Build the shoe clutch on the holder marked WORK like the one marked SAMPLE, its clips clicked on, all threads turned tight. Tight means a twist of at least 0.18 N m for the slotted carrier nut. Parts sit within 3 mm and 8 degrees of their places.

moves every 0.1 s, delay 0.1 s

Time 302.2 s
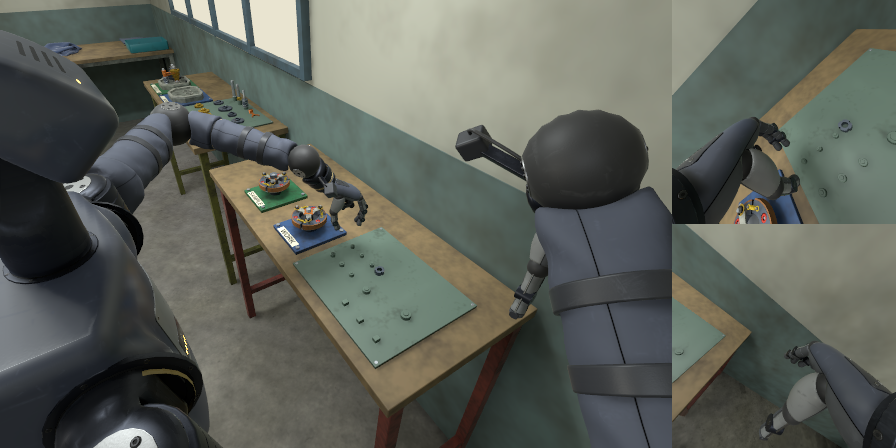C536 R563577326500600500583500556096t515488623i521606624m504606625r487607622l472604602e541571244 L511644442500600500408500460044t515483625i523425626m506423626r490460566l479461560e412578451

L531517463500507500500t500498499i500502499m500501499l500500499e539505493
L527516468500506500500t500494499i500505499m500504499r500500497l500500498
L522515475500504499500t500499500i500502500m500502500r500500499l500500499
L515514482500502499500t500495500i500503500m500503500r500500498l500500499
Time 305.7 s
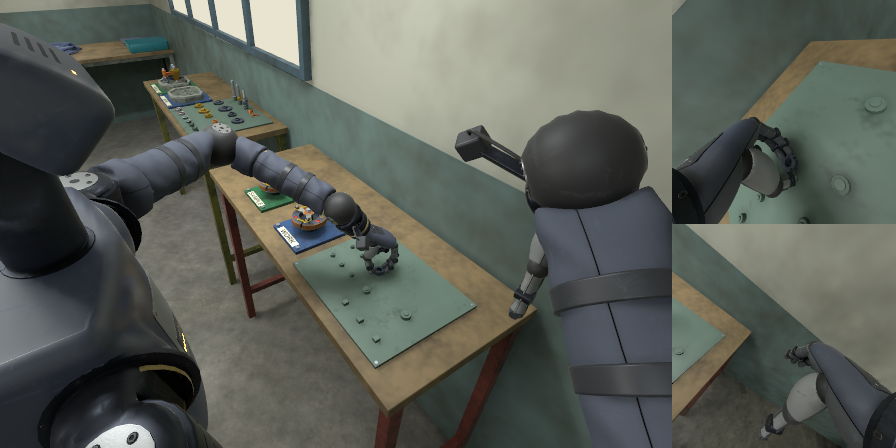C536 R563578326500600500583500556096t515488623i521606624m504606625r487607622l472604602e540570243 L529662424500600500404500471022t515475624i524439625m506437626r490460566l478461559e434587446

Lt501487497r500500497
Lt501486496i499505498m500506497l501499497
L500499500i499506498m500507497r500500497
L500496500r500500497l501499497
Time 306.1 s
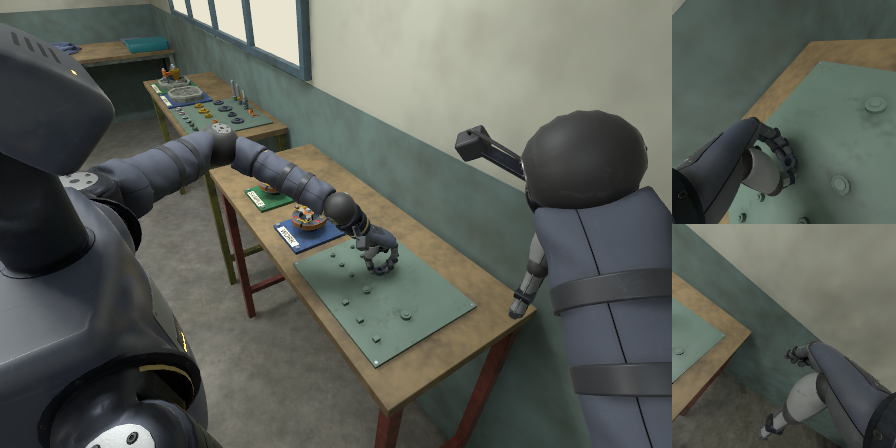C536 R563578326500600500583500556096t515488623i521606624m504606625r487607622l472604602e540570243 L529662424500600500404500471019t516472624i523438625m506438625r490460564l479461557e434587446

L500493500
L499491500r500500497l500500498
L499490500l500500498
L500491500
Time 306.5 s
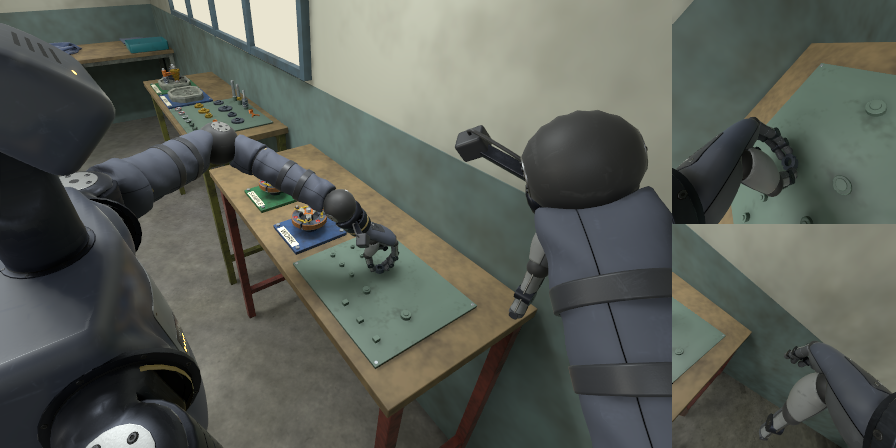C536 R563578326500600500583500556096t515488623i521606624m504606625r487607622l472604602e540570243 L528659424500600500404500471019t516472624i523438625m507439625r490460560l479460554e433586446

L500494500t500488497r500499497l500499498
L500496500
hold
Lr500499499l500499499
